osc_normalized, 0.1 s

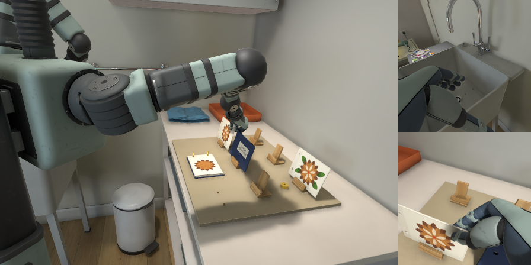R 638 -239 114, 33 55 -77, 67 -71 -22, 0, tips 13 32 105, 20 44 106, 6 45 106, -8 34 55. L 349 397 264, 53 35 -77, 55 -83 0, 81, tips 13 10 103, 18 -89 104, 3 -89 105, -11 -90 102. Base. Camera -233 -599 472, 79 48 -38, 53 -85 4

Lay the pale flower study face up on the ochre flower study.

[0.000, 0.000, 0.000, 0.000, 0.000, 0.000, 1.00, 0.000, 0.013, -0.007, -0.007, -0.002, -0.007, 0.000, 0.000, 0.000, 0.000, 0.000, 0.000, 0.000, 0.000, 0.000, 0.000, 0.000, 0.000, -1.00, 0.000, 0.000, 0.000, 0.000, 0.000, 0.000, 0.000, 0.000, 0.000, 0.000, 0.000, 0.000, 0.000, 0.000, 0.000]
